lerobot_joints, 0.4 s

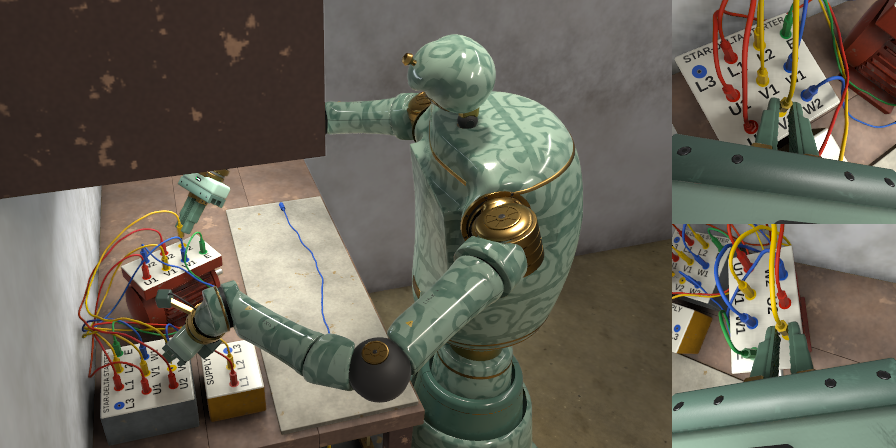R joints 80 40 -66 92 88 -72 32, 642 -150 197, 52 40 -76, 60 -80 -1, 12. L joints 80 40 -78 86 81 -58 31, 656 161 125, 54 -35 -77, -55 -84 0, 12. Torso joints 298. Base. Camera 474 1096 1020, -11 -82 -56, -99 13 0
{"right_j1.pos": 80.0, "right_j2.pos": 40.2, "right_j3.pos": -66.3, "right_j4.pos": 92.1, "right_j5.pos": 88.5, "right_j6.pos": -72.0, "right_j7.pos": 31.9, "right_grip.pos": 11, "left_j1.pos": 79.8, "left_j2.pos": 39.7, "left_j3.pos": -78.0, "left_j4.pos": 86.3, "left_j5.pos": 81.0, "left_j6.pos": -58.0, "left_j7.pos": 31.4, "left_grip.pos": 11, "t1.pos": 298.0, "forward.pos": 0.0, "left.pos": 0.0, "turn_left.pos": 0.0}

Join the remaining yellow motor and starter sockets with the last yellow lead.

{"right_j1.pos": 78.1, "right_j2.pos": 40.3, "right_j3.pos": -66.5, "right_j4.pos": 92.1, "right_j5.pos": 86.1, "right_j6.pos": -69.8, "right_j7.pos": 31.1, "right_grip.pos": 0, "left_j1.pos": 78.2, "left_j2.pos": 39.3, "left_j3.pos": -78.1, "left_j4.pos": 85.3, "left_j5.pos": 79.3, "left_j6.pos": -56.1, "left_j7.pos": 30.6, "left_grip.pos": 0, "t1.pos": 297.9, "forward.pos": -0.1, "left.pos": 0.0, "turn_left.pos": 0.0}
